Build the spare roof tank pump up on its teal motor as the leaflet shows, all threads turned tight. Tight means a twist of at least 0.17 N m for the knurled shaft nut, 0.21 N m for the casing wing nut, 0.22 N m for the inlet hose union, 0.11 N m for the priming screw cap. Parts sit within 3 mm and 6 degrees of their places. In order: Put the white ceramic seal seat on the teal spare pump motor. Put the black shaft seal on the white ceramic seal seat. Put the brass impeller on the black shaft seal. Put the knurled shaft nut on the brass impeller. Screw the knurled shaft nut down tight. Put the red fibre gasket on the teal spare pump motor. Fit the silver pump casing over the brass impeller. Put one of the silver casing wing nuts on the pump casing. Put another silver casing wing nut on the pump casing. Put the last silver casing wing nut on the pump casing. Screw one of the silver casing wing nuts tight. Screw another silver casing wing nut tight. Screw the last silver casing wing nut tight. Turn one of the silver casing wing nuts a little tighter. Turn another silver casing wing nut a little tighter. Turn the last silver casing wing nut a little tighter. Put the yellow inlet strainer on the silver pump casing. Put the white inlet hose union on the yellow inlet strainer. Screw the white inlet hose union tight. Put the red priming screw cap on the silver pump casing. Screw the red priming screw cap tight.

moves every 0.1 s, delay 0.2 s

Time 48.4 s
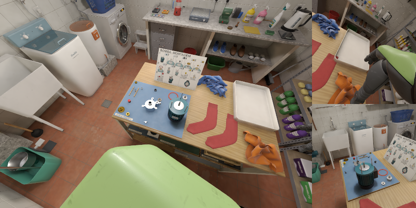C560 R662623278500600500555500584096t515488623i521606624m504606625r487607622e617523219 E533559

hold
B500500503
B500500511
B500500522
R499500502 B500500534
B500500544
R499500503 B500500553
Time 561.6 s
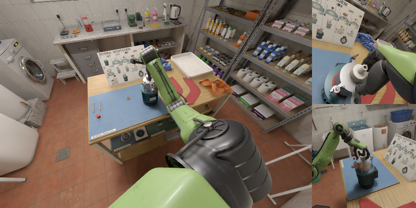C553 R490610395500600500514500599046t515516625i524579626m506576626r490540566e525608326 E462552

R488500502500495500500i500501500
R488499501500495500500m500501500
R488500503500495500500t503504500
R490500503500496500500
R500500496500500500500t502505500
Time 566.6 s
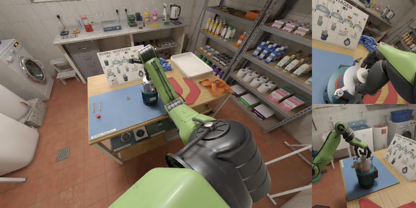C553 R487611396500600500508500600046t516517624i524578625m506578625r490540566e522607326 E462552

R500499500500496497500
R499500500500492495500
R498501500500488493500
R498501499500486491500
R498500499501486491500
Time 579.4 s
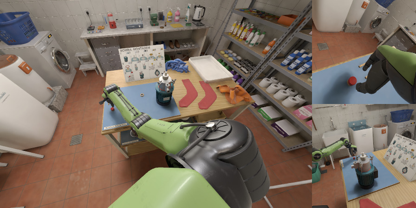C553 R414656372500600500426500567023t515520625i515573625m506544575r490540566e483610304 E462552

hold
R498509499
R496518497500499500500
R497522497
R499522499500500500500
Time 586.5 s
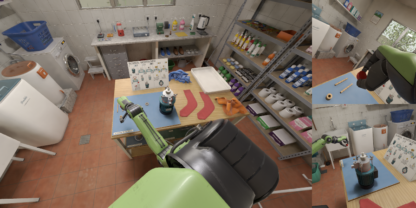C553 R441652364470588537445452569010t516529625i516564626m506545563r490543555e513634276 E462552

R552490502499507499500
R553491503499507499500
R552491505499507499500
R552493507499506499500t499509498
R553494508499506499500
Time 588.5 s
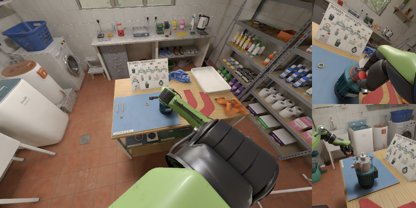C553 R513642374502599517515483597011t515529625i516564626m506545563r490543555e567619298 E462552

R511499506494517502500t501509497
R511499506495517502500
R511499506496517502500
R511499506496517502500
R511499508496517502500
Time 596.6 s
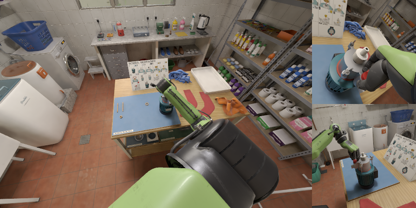C553 R522648381500600500559500581014t516527625i515569625m507543574r490540566e555619307 E462552

R506500491500505500500
R506500491500505500500i500494499
R509500500500509500500i500493499
R512499510500511500500i500492499
R506500513499505500500i500497500
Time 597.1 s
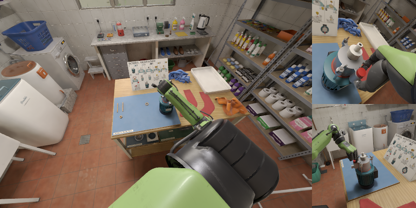C553 R525648378500600500566500575018t515525625i515573626m507543574r490540566e557618305 E462552

R499501510499498500500i500501500
R495500507500494500500i500503500
R494499506501494500500
R494499507501495500500t504504499
R494500507500495500500t504505499
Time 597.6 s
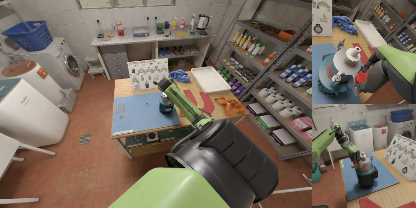C553 R526648383500600499570500572019t512522625i515568625m507543574r490540566e556617309 E462552

R490500499500492500500t504506499
R488500489500491500500t502506499
R494500487t500502500
R501500490500502500500t499499500
R505500493500505500500
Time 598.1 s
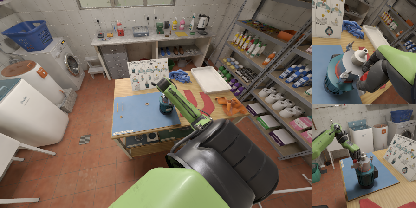C553 R522648382500600500560500580015t516526624i515569625m507543574r490540566e555618307 E462552

R506500493500506500500i500497500
R506500492500505500500i499495500
R506500491499505500500i499493499
R510500500499509500500i500492499
R512500511500511500500i501492499
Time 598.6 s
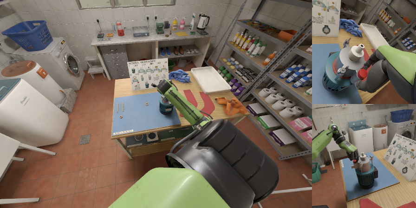C553 R524648378500600500565500576018t516526624i515574626m507543574r490540566e557618305 E462552

R506500513500505500500i500498500
R499500509500498500500i500502500
R498500504t501501500
hold
Rt503503500
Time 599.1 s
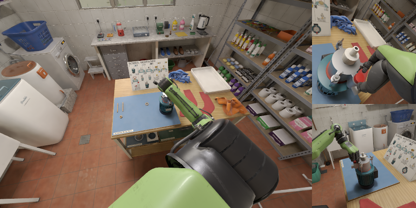C553 R527648382500600500571500570017t513523624i515567625m507543574r490540566e556617308 E462552

R499500502t504504500
R499500502500499500500
R497500503500497500500t505505500
R495500506500495500500
R494500509500494500500t505506500
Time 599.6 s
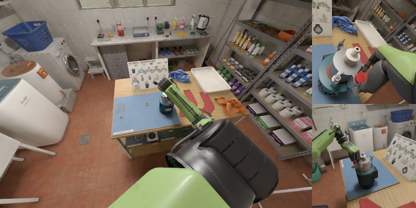C553 R527648382500600500570500571019t513522624i515568625m507543574r490540566e556617309 E462552

R494501508500494500500
R491501498500493500500t504507499
R488500488500492500500t501506499
R493500487t499500499
R501500490501501500500t497497500
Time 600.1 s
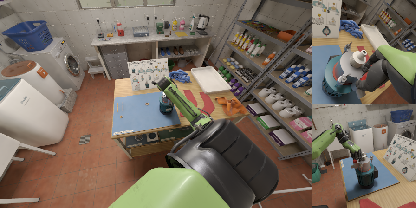C553 R524648384500600500562500578014t518527625i515568625m507543574r490540566e555618308 E462552

R505500493500505500500
R507501493499506500500
R507501491499505500500t499499500
R506500491500505500500i499494499
R509499500500509500500i500493499
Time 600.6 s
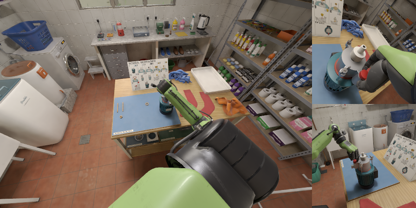C553 R523648379500600500563500578017t516526624i515573626m507543574r490540566e557618306 E462552

R511499511500511500500i500493499
R506500513500505500500i501498500
R499501509500498500500i500501500
R496500507500495500500
R495499507500494500500
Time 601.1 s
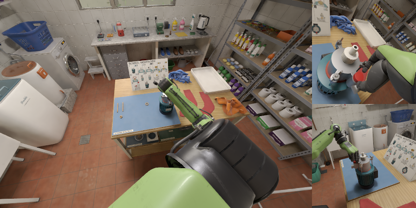C553 R527648381500600500572500569016t514524624i515567625m507543574r490540566e556617308 E462552

R494500508500494500500t504504500
R493500507500494500500t504505500
R490500499500493500500t504507500
R488500489500492500500
R494500486t500501500
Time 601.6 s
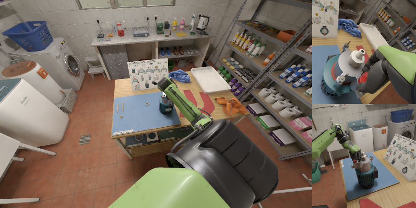C553 R525648385500600500564500576019t515522625i515568625m507543574r490540566e555617309 E462552

R502500490501501500500t499498500
R505500493500505500500
R506500493499506500500
R506501491499505500500
R506500491500505500500i500494500
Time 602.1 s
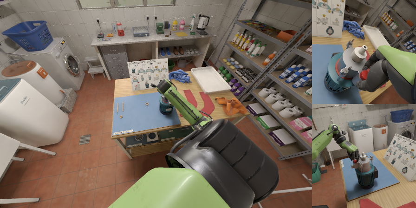C553 R523648380500600500561500579017t516525625i515572626m507543574r490540566e556619306 E462552

R510500500500509500500
R512500510500511500500i500492500
R506500513500505500500i500498500
R498500510500498500500i500501500
R495500507500494500500
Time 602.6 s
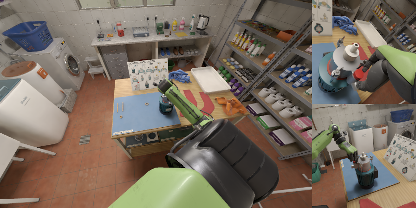C553 R527648381500600500571500570015t516525625i515567626m507543574r490540566e557618308 E462552

R495500506500494500500
R495499507500495500500t503505499
R494500508500495500500t504505499
R490500499500492500500t504507499
R487500489500491500500
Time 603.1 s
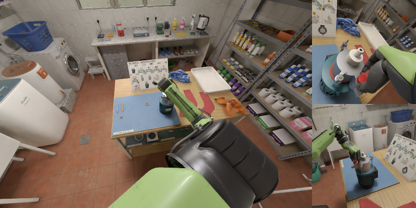C553 R525648384500600500566500575020t513521625i515568626m507543574r490540566e555617309 E462552

R493500487t500502500
R502500490500502500500t499499500
R506500493500505500500t499498500
R506501493500506500500
R506500491500505500500i499496499
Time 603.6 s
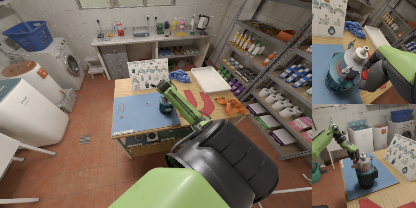C553 R522648381500600500560500580015t516527624i516571626m507543574r490540566e556619307 E462552

R506500491500505500500i499495498
R510500500500509500500i500493498
R512500510499511500500
R506500513499505500500i500498500
R498500510500498500500i500501501
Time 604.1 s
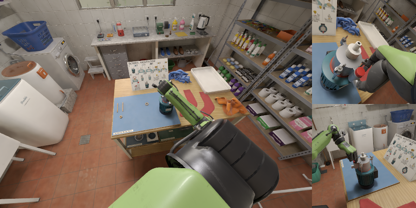C553 R526649379500600501568500573016t516525624i515569625m507543574r490540566e557618306 E462552

R495499507500494500500t501501500
R495499506500494500500t502503500
R495500507501495500500t503504500
R493500507501495500500t503505500
R490500499500492500500t504507500
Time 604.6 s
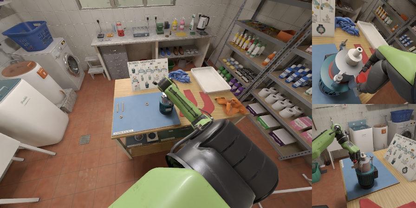C553 R526649383500600499568500574020t513521624i515569626m507543574r490540566e555617309 E462552

R488500489500491500500
R493500487t501502500
R501500490500502500500t499499500
R505500493500505500500t499498500
R506501493500505500500
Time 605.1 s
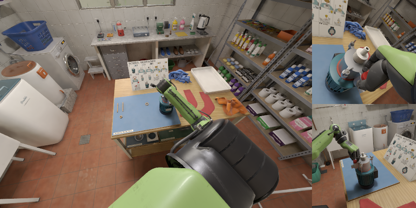C553 R522649381500600500558500581014t516527625i515569626m507543574r490540566e555619307 E462552

R506501491499505500500i500495499
R506500490499505500500i500494499
Ri500492499
R500499496500501500500
Ri501492499
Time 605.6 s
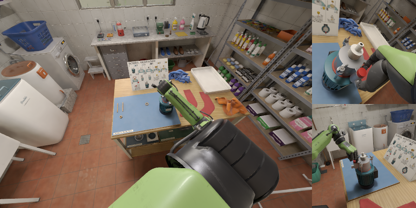C553 R524649378500600500565500576018t516525625i515573626m507543574r490540566e557619305 E462552

Ri501492498
R500500501500501500500i501492498
R505500507500506500500i501492498
R509499512500509500500
R505499512500504500500
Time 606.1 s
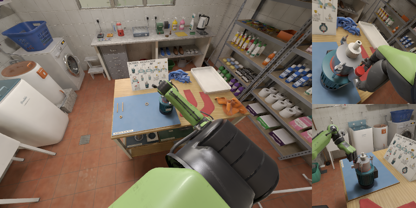C553 R525649377500600500566500575016t516525625i514570625m507543574r490540566e557619305 E462552

R499500508500498500500i500503501
R496500506500495500500i499505502
R495500507500494500500
R494500508500495500500t502503499i500502500
R494500507501495500500
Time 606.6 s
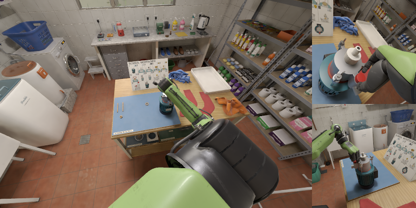C553 R526649382500600500569500572018t514522625i515567625m507543574r490540566e556617309 E462552

R490500498501492500500t503506499
R488500488500491500500
R494500486500496500500t500502500
R501500490500502500500t500499500
R505500493500505500500t499498500
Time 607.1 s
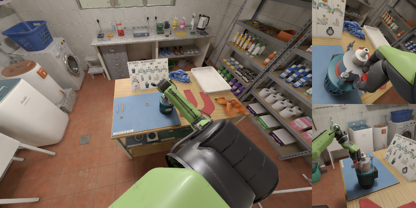C553 R522649382500600500559500581015t516526624i515568625m507543574r490540566e555618307 E462552

R507501493500505500500
R507501491499505500500i499495499
R506500491499505500500i499493499
R509500500500509500500
R511500510500511500500i501492499
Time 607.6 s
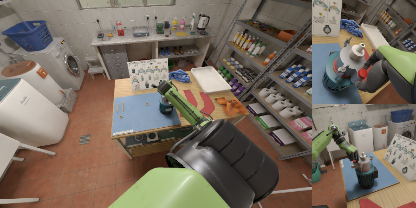C553 R524649378500600500564500577019t515525624i515574626m507543574r490540566e557619305 E462552

R506500513500505500500i500498500
R499500510500498500500i500501500
R495499507500495500500
R495499506500494500500t502503500i500502500
R495500507500495500500t503504500
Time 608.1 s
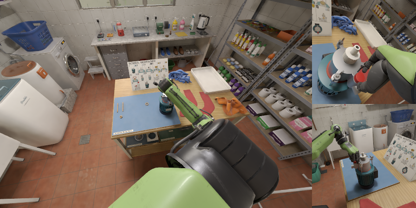C553 R527649382500600500570500571018t513522624i515567625m507543574r490540566e556617308 E462552

R494500507500495500500t503505500
R490500498500492500500t504506500
R488500489500491500500t503506500
R494500487500496500500t500502500
R501500490500502500500t499499500
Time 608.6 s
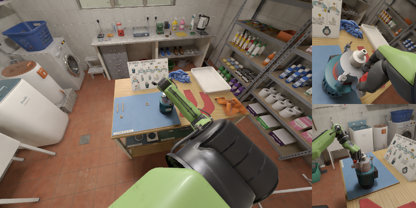C553 R523649384500600500562500579016t515525625i515569625m507543574r490540566e555618308 E462552

R505500493500505500500i500499500
R506501493500505500500t499498500i500496500
R506501491500505500500i500494500
R506500491499505500500
R510500500499509500500i500492499
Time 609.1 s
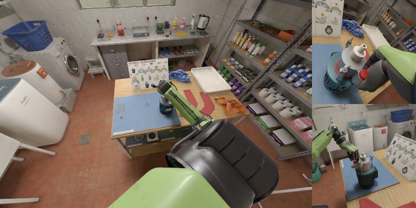C553 R523649379500600501562500578018t515525625i515573626m507543574r490540566e557619305 E462552

R512500510500511500500i500491499
R506500513500505500500i500497499
R499500509500498500500i500501500
R495499506500495500500i500503500
R494499506500494500500t502503499
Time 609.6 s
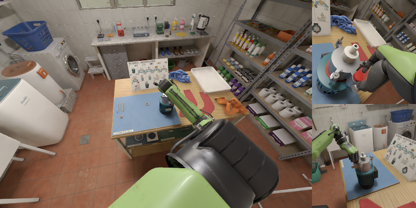C553 R528649381500600500571500570016t514524625i515566625m507543574r490540566e557617308 E462552

R494500507500495500500
R494500507500495500500t503505499
R491501498500493500500
R488501488500491500500t502505500
R494500486500495500500t500502500
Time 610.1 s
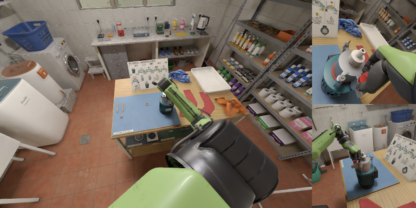C553 R525649385500600500564500577018t515522624i515568625m507543574r490540566e555617309 E462552

R502500490500501500500t499499500
R505500494500505500500t499498500
R506501493500506500500
R507500491500505500500i499495499
R507500491500505500500i500493499
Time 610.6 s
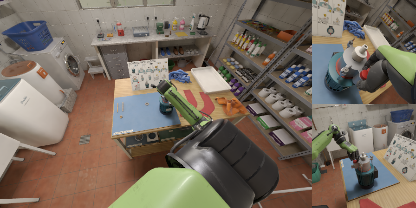C553 R523649380500600500560500580017t515526624i515573626m507543574r490540566e556619306 E462552

R509500500500509500500i500492499
R511500510499511500500i501492499
R506500513499506500500i500497500
R499500510500498500500i500501500
R495499507500494500500i499503500
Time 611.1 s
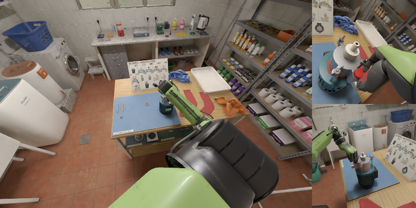C553 R527649380500600500571500571015t515525624i515567625m507543574r490540566e557618308 E462552

R495499506500494500500i500502500
R495500507501495500500t503504500
R495500507501496500500t503505500
R497500498500498500500t504506500
R499500489500500500500t504507499i500501500
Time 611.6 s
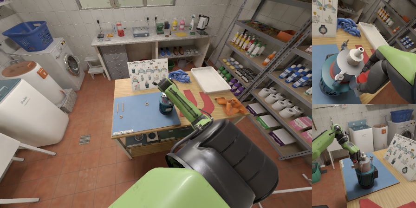C553 R525649384500600500566500575020t513521625i515568625m507543574r490540566e555617309 E462552

R500500490
Rt500501500
Rt498498500
hold
hold
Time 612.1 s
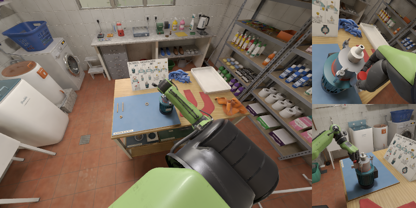C553 R525649381500600500565500576014t517527624i515569625m507543574r490540566e556618307 E462552

R500500499
hold
R500499500500501500500
hold
R499499501
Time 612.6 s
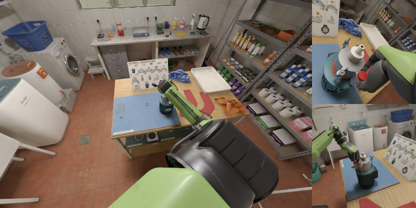C553 R525649381500600500565500576016t515525624i515569625m507543574r490540566e556618307 E462552

hold
hold
hold
Rt500504500i500496500
hold
Rt500504500
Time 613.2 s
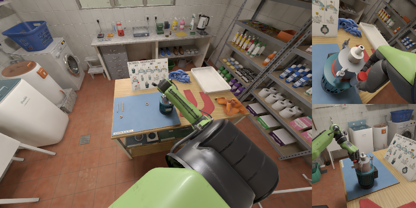C553 R525649381500600500565500576016t515525624i515569625m507543574r490540566e556618307 E462552

Rt500504500i500501500
Rt500499500i499500500
Rt500504499i500494499r500500499
Rt500509497i501489497m500500497r500500497
Rt501511497i502488497
Rt501511497i502488497m500500497r500500497
Rt501512497m500500497r500500497
Ri502488497m500500497
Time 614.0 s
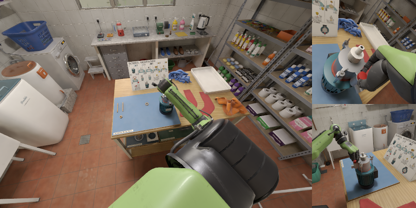C553 R525649381500600500565500576009t515530624i515565625m507543571r490540563e556618307 E462552

Rm500500497r500500497
Ri502487496m500500497
Rm500500497r500501497
Rt501513496m500500497r500501497
hold
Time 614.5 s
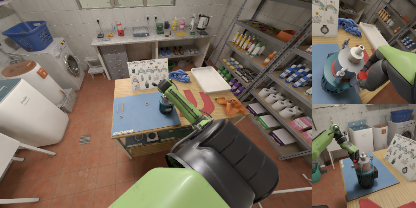C553 R525649381500600500565500576009t516530624i516565625m507543567r490540559e556618307 E462552

Rm500501498r500501498
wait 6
Rt501507498i501493498m500500501r500500501
Rt500496500i500504500m500500502r500499502
Rt498495500i501505500m500500503r500499503
Rt493497500i506503500m500500503
Rt488502500i512498500r500500502
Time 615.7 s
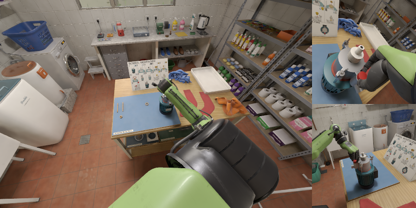C553 R525649381500600500565500576012t516529624i515567625m507544565r490542557e556618307 E462552

Rt486506500i514494500m500500502
Rt490508500i509492500r500500502
Rt499510500i501491499m500500502
Rt508513499i495487497
Rt512515497i493486495
